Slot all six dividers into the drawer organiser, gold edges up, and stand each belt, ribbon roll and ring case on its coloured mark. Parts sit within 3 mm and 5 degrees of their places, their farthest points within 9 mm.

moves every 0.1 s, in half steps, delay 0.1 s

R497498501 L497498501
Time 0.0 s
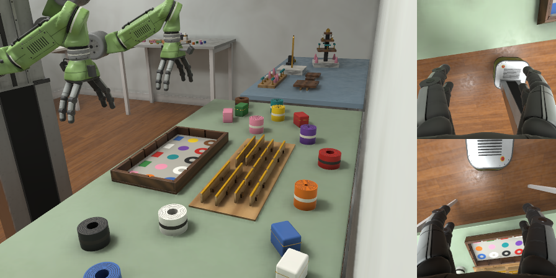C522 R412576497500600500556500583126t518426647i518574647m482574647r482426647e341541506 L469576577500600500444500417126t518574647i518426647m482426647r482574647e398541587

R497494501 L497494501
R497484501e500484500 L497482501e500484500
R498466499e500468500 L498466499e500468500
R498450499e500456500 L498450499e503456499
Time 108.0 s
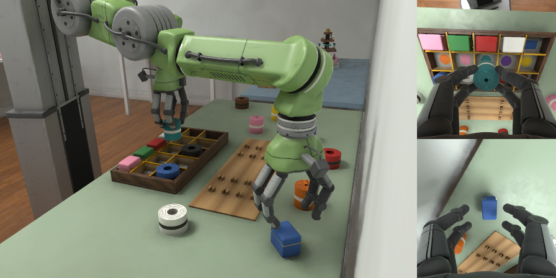C522 R534590382501600500403501474060t519462646i518538647m482538646r482462647e471516425 L474582483500600500541500591029t518522647i518477646m482477646r482522646e438528551

Li501520493m501520493r501481493
Li501520493m501520493r501481493
Li501520493m501520493r501481493
Li501520493m501520493r501481493
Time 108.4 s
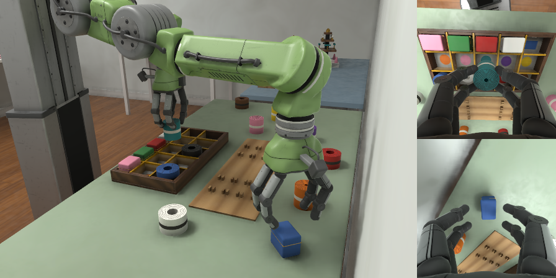C522 R535591382500600500403500474060t519462646i518538647m482538646r482462647e471516425 L474582483500600500541500591029t518522647i518477646m482477646r482522646e439528551

Li501520493m501520493r501481493
Li501520493m501520493r501481493
R496500502t499503501i500497500m500497500r500503500 L496502502i501520493m501520493r501481493
R494514503500498500500t499505501i500495500m500495500r500505500 L494512503i501520493m501520493r501481493
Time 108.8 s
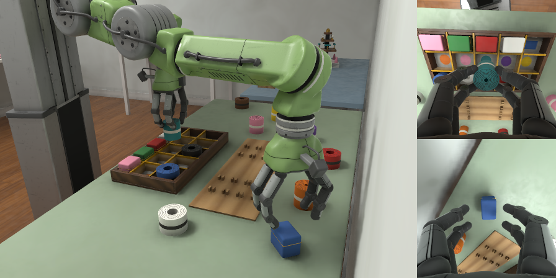C522 R535590382501600500403501474060t519462646i518538647m482538646r482462647e471516425 L474582483500600500541500591029t518522647i518477646m482477646r482522646e439528551

R488528505 L492522502i501520493m501520493r501481493
R490538506499498502500t500505500i500495500m500495500r500505500 L494530503i501520493m501520493r501481493
R494538503t500504500i500495500m500495500r500505500 L496532502i501520493m501520493r501481493
R498528503t500505499i500494499m500494499r500506499 L498538503i501520493m501520493r501481493
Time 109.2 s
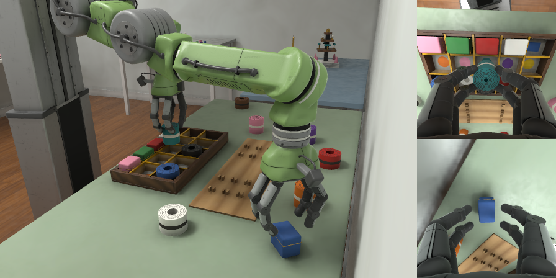C522 R533597382500600500404500473049t518468647i518533647m482533647r482467647e471518425 L473587483500600501541500591029t518522647i518477646m482477646r482522646e438530552

R499516502t500502500i500498500m500498500r500502500 L499540502i502520493m502520493r502481493
Ri500499500m500499500 L498538503i502520493m502520493r502481493
L498530503i502520493m502520493r502481493
L498520503i502520493m502520493r502481493
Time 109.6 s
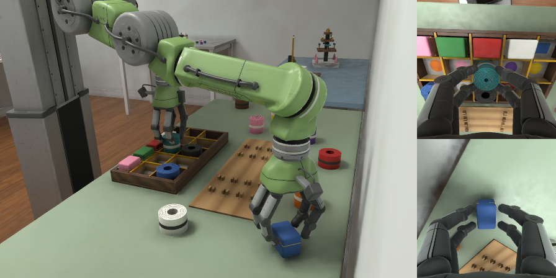C522 R533600382500600500404500473043t518471647i518529646m482530646r482470647e471519425 L473595483500600501541500591029t518522647i518477646m482477646r482522646e438533552

L499510502i502520493m502520493r502481493
Li502520493m502520493r502481493
Li502520493m502520493r502481493
Li502520493m502520493r502481493
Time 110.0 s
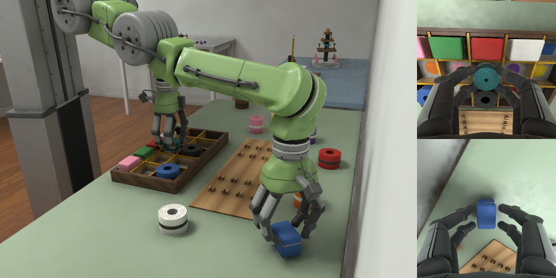C522 R533600382500600500404500473043t518471647i518529646m482529646r482470647e471519425 L473597483500600500541500591029t518522647i518477646m482477646r482522646e438533552

Li502520493m502520493r502481493
Rt500504500i500497500m500497500r500504500 Lt500490497i501514496m501514496r501486496
R498498503t500506500i500495500m500496500r500505500 Lt500497499i500504499m500504499r500496499
R498500503m500496500r500505500 Lt500501500i500499500m500499500r500501500
Rt500506500i500495500m500496500r500505500 Lt500501500i500499500m500499500r500501500
Rt500501500i500500501m500496500r500505500 Lt500502500i500498500m500499500r500502500
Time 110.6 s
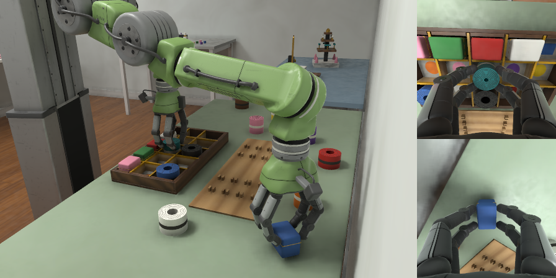C522 R533600382500600500404500473034t518476647i518526647m482526646r482475647e471519425 L473597483500600500541500591032t519524647i518475647m482475647r482524647e438533552

Rm500501500r500505500 L499496502t500502500i500498500m500498500r500502500
R496494502t500505498i500493498m500494498r500506498 L498492503t500507500i500494500m500494500r500506500
R496480502t500511496i500484495m500487496r500513495 L498476503t500512500i500489500m500488500r500512500
R497458505t500516495i500477492m500478493r500519493 L502464508500502500500t500509500i500492500m500491500r500510500
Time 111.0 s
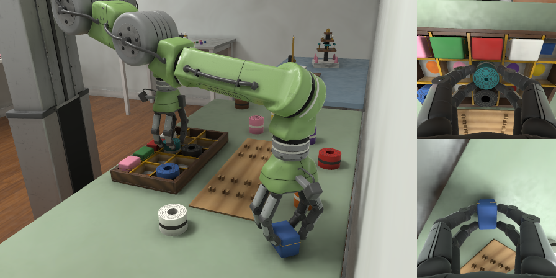C522 R533599382500600500404500473032t518477646i518525647m482525646r482477646e471519425 L473595483500600500541500591044t519530647i518470647m482470647r482529647e438533552

R492434518500502500500 L513466521500504500500
R482424538500506500500t500514495 L523480541500508500500r500502500
R471442566500510500500 L536492565500512500500
R463468587500512500500 L547496583500516500500
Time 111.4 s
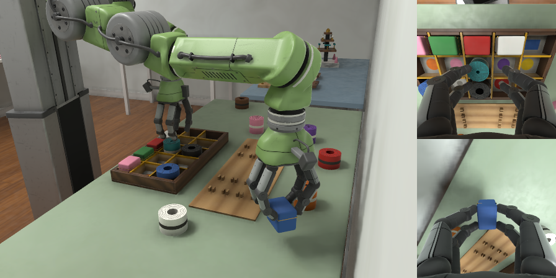C522 R530586389501600500403501477031t518478646i518524647m482524646r482478646e465520431 L478590490500600500546500589054t519535647i518465647m482465647r482535647e436532556

R456488604502514501500 L554500594500518500500
R453496609502516501500 L558500599501518498500
R449500611502516501500 L559500601501520498500
R449502611501516503500 L559500601501520498500
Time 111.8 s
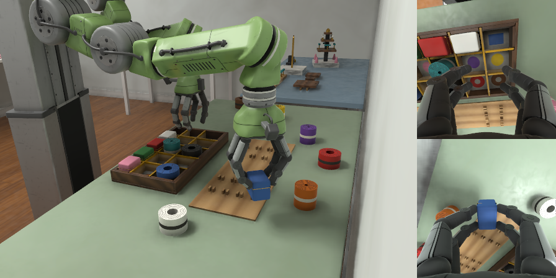C522 R521585410501600499401501487031t518478646i518524647m482524646r482478646e451527444 L489590510499600499557501582054t519535647i518465647m482465647r482535647e432532561

R452502611501516503500 L556500602501520498500
R452502611502516501500 L556500602501520498500
R451500613502516501500 L556500602502520497500
R451500613502516501500 L555500604504520498500
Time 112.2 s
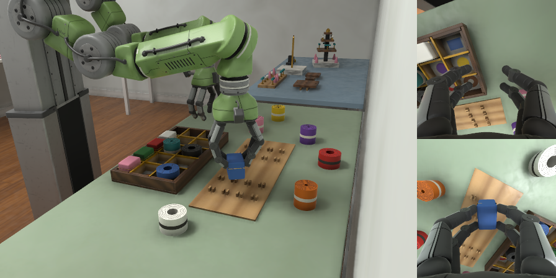C522 R512585432501600499400501498031t518478646i518524647m482524646r482478646e438531455 L501590530499600499568501574054t519535647i518465647m482465647r482535647e430534560

R451500613502516501500 L554498606503520499500
R449502611502516501500e466504515 L553498605503520499500e531518490
R450502610502516501500e447504515 L552500606501520498500e521512496
R450502610502518501500 L550500605502518497500
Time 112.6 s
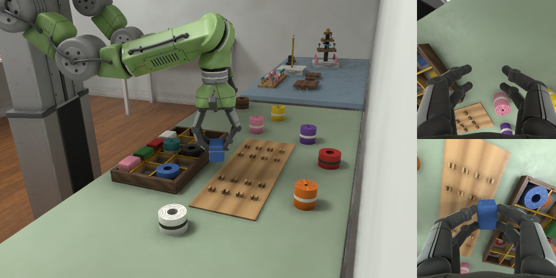C522 R502585454500600499400500509031t518478646i518524647m482524646r482478646e426533460 L512590551499600499577501563054t519535647i518465647m482465647r482535647e436537557

R449500611502518501500 L550498605503518499500
R449500611502516501500 L549498607503520499500
R451502613502516501500 L549498607503520499500
R451502613502516501500 L547498606503520499500
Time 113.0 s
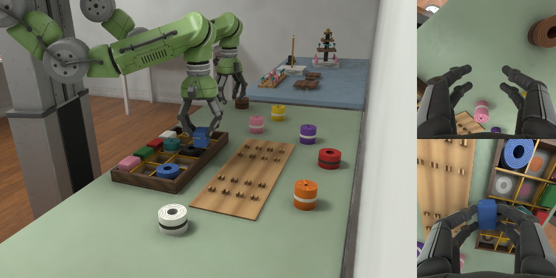C522 R492585477501600499402501520031t518478646i518524647m482524646r482478646e418534460 L521590573499600499585501552054t519535647i518465647m482465647r482535647e447537560

R449502611503516502500 L546498608503520499500
R450500610504516500500 L543498606501520498500
R450500610502516501500 L539498597502518497500
R451500608502516501500 L532498581502514497500
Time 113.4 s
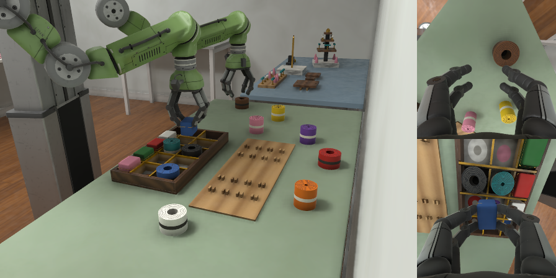C522 R483585499501600499405501531031t518478646i518524647m482524646r482478646e418536459 L530590594499600499592501540054t519535647i518465647m482465647r482535647e459536567

R454500598502516501500 L522504557503510499500
R461502584502514501500 L513510533503506499500
R470504559 L505508512
R482508536502504501500e507502508 Le502510501
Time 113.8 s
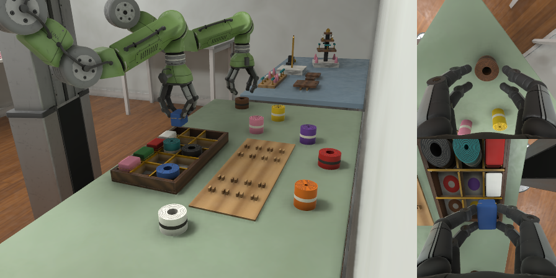C522 R475585516500600499408501539031t518478646i518524647m482524646r482478646e422538463 L534592603499600499593501536054t519535647i518465647m482465647r482535647e464536571

R489506515 L498496499
R495502504502502501500
hold
hold
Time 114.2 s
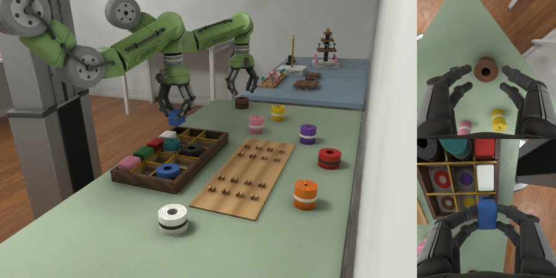C522 R474586518500600500409500541031t518478646i518524647m482524646r482478646e423538463 L534592603500600500593500536054t519535647i518465647m482465647r482535647e464537571

hold
hold
R498500496 L498498496
hold
L498496496
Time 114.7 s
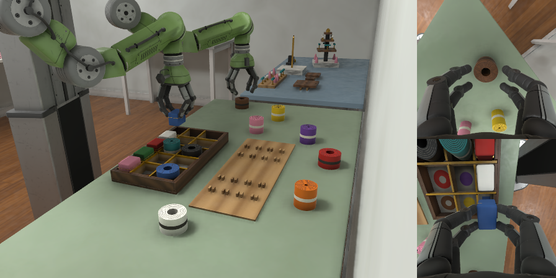C522 R475586518500600500409500541031t518478646i518524647m482524646r482478646e423538463 L534592602500600500593500536054t519535647i518465647m482465647r482535647e464537571

hold
hold
R498500499 L497502498
R499510497501500498500 L498510496
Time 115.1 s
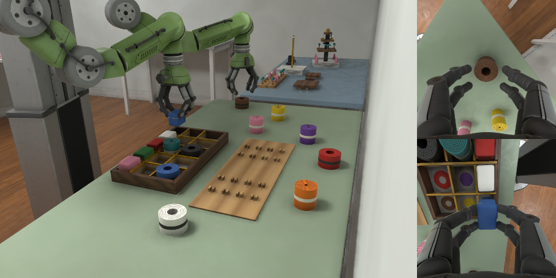C522 R475586518500600500409500541031t518478646i518524647m482524646r482478646e423538463 L534592602500600500593500536054t519535647i518465647m482465647r482535647e464537571

R498522496 L496522495
R498534496 L498530496
R499540497 L498536496
R499540497 L498526499
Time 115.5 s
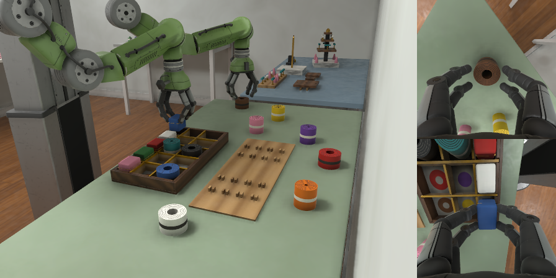C522 R475593518500600500409500541031t518478646i518524647m482524646r482478646e422540462 L534598602500600500593500536054t519535647i518465647m482465647r482535647e464539570

R498536499 L497516498
R497526498 L498506499
R497516498
hold
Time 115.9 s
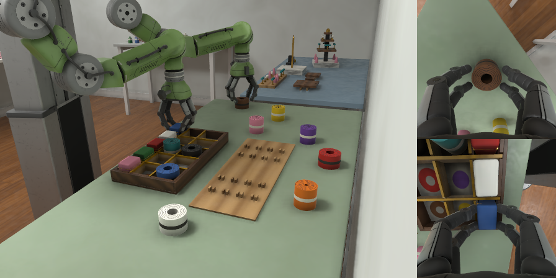C522 R475599518500600500409500541031t518478646i518524647m482524646r482478646e422542462 L534601602500600500593500536054t519535647i518465647m482465647r482535647e463539570

hold
hold
Rt500507498i500489496m500490497r500509497 L497500498t500495500i500505500m500505500r500495500
R498496499t500501500i500499500m500499500r500501500
Rt500499500i500501500m500501500r500499500 Lt500495500i500505500m500505500r500495500
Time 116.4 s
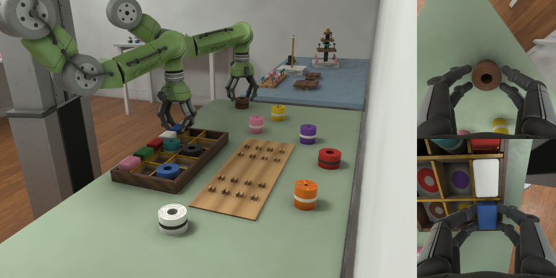C522 R475599518500600500409500541032t518477647i518525647m482525646r482477646e422542462 L533601602500600500593500536048t519532647i518468647m482468647r482532647e463539570

Rt500499500i500502500m500502500r500499500 L498498499t500494500i500505500m500506500r500495500
Rt500498500i500502500m500502500r500498500 Lt500498500i500505500m500506500r500495500
R497494498t500497500i500502500m500502500r500498500 Li500502500m500502500r500499500
R499476497t500491500i500507500m500508500r500491500 Lt500494498i500509498m500509498r500492498
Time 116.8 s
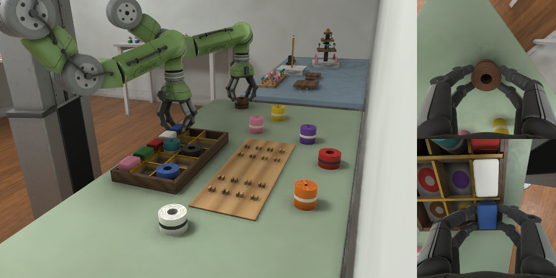C522 R475598518500600500409500541037t518475647i518528647m482527646r482475647e422542462 L533601602500600500593500536044t519530647i518470647m482471647r482530647e463539570

R503458495t500490500i500508500m500508500r500490500 L499494497t500487496i500517495m500516495r500484495
R516458481m500506500 L498476496500502500500t500484495i500522493m500521493r500478493
R529472466500502500500 L494454490r500480494
R551486444500506500500 L486432473500508500500i500520494
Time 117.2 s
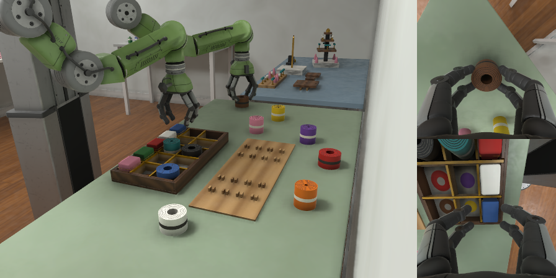C522 R478591515500600500409500541054t518465647i518535647m482534646r482466647e422540462 L533597601500600500594500535040t519528646i518472646m482473646r482528646e463538570

R565494429500508500500 L480422451500514500500
R577498420500508500500 L469436426500520500500
R580500415498508499500 L461462408500526500500
R583500414499508497500 L454484397499530502500
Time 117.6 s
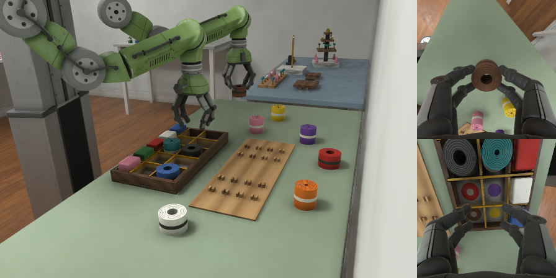C522 R493590499500600501411499546054t518465647i518535647m482534646r482465647e426539463 L528585588500600500597499522040t519528646i518472646m482473646r482528646e456537564

R583498414499508497500 L454494392499530502500
R584498415498508499500 L452500391499532502500
R584498415498508499500 L452500391497532501500
R583500414498508499500 L452500391497532501500
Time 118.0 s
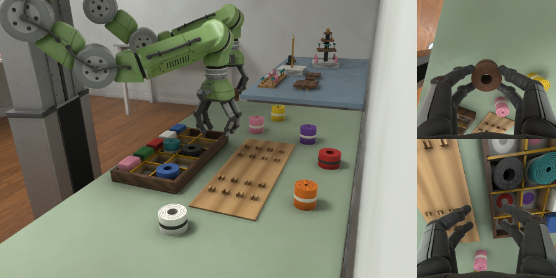C522 R510590482499600501414499551054t518465647i518535647m482534646r482465647e436538464 L519584566500600501600500501040t519528646i518472646m482473646r482528646e444537558

R584500412499508497500 L453500390499532502500
R584498415499508497500 L453500390499532502500
R584498415499508497500 L452500391497532501500
R584498415498508499500 L450500390497530501500
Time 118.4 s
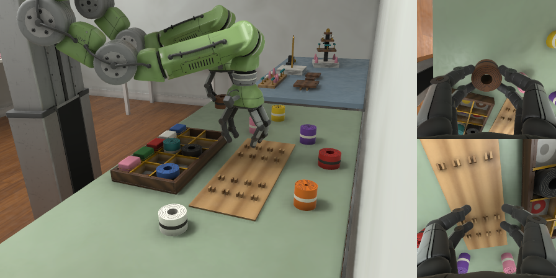C522 R527590465500600501417499556054t518465647i518535647m482534646r482465647e451535461 L510584544500600501598500478040t519528646i518472646m482473646r482528646e435537558

R584498415498508499500 L450500390497530501500
R584496415498508496500 L453500390497532501500
R582498418499508497500 L452500391497532501500
R574498425499506497500 L452500391499532502500
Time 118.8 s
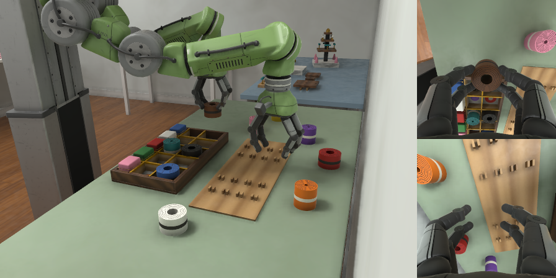C522 R544591448500600501420499560054t518465647i518535647m482534646r482465647e468529455 L501584522500600500591500458040t519528646i518472646m482473646r482528646e434536558

R566496434499506497500e571452470 L451500393499530502500
R546496453 L456498400497528501500
R529496470 L461498415497524501500
R512498488498502499500 L471500439497518501500
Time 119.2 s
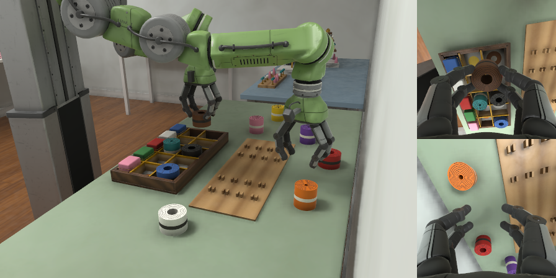C522 R555591437500600501422499562054t518465647i518535647m482534646r482465647e479521450 L492584503500600501581500441040t519528646i518472646m482473646r482528646e437535555

L480498463497512501500
L491498483
L496498495
hold
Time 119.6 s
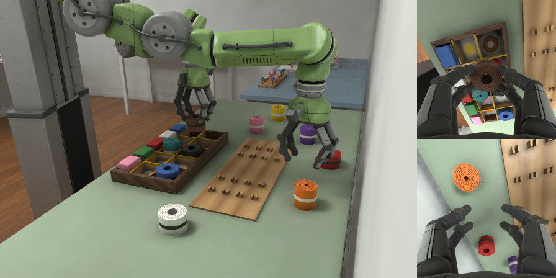C522 R555590436500600501422500563054t518465647i518535647m482534646r482465647e479521449 L490584497500600500578500437040t519528646i518472646m482473646r482528646e439535554

hold
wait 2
R498498503 L499500502
L498500503
hold
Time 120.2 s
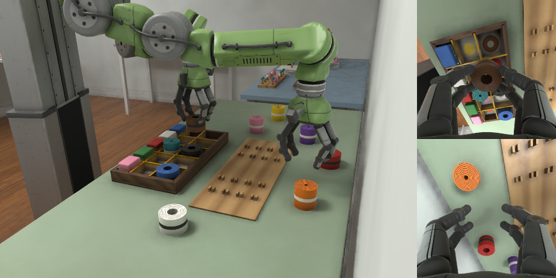C522 R556590437500600501422500563054t518465647i518535647m482534646r482465647e479521450 L490584498500600500578500437040t519528646i518472646m482473646r482528646e439535554

R499498502
hold
hold
B501498505
B505494518
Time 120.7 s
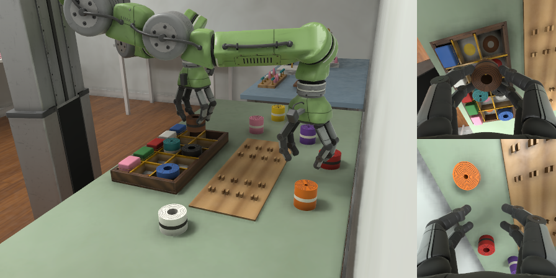C522 R556590437500600501422500563054t518465647i518535647m482534646r482465647e480521450 L490584498500600499578500437040t519528646i518472646m482473646r482528646e438535554

B511488537
B516483553
B519480563
B519480563
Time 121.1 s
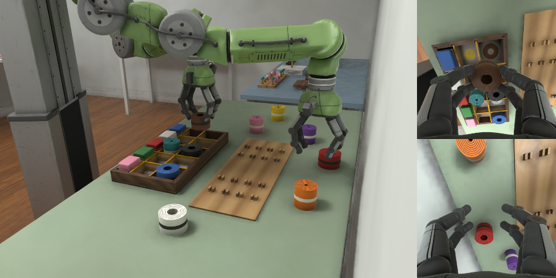C522 R569590451500600501414500552054t518465647i518535647m482534646r482465647e493520453 L496584502500600499585500448040t519528646i518472646m482473646r482528646e437535551

B517482556
L496498502 B512487541
B506493523
L492496507501500498500
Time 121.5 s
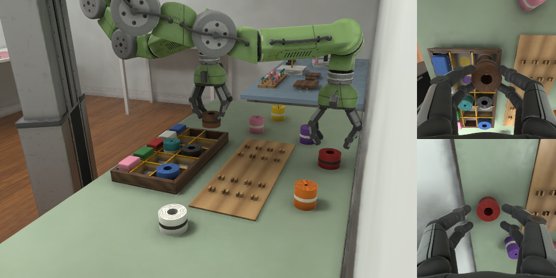C522 R581591464499600501409499541054t518465647i518535647m482534646r482465647e503521458 L502584506500600500591500459040t519528646i518472646m482473646r482528646e437535548

hold
L495498501
Lt499487496i501520494m501519494r501481494
Li501520494m501519494r501481494
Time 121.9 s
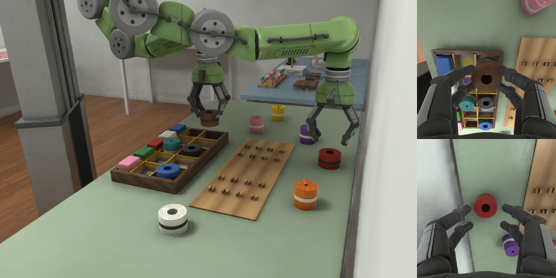C522 R579590465500600500409500541054t518465647i518535647m482534646r482465647e503521458 L500584507500600500591500459040t519528646i518472646m482473646r482528646e437535548

Li501520494m501519494r501481494
Li501520494m501519495r501481495
Li501520494m501519495r501481495
Li501520494m501519495r501481495
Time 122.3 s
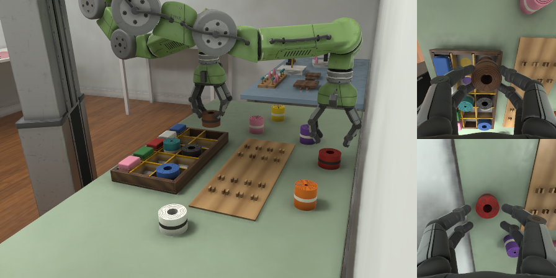C522 R580591465500600501409499541054t518465647i518535647m482534646r482465647e503521458 L501584507500600500591500459040t519528646i518472646m482472646r482528646e437535548

Li501520494m501519494r501481495
R497502501 L497502501i501520494m501519494r501481495
R497516498 L498514499i501520494m501519494r501481495
R495532497 L498524499i501520494m501519494r501481494
